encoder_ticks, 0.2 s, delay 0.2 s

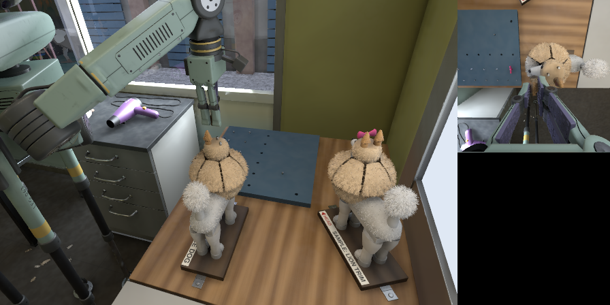R joints 72 115 -63 91 -62 113 54, 648 -148 318, 0 0 -100, -38 -92 0, 14. Torso joints 620. Base. Camera 664 -747 631, 2 82 -57, 100 -7 -7
2862,3356,1328,3087,1347,3338,2665,14,620,0,0,2048

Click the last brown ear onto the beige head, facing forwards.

2876,3377,1302,2995,1323,3357,2556,10,619,0,0,2048
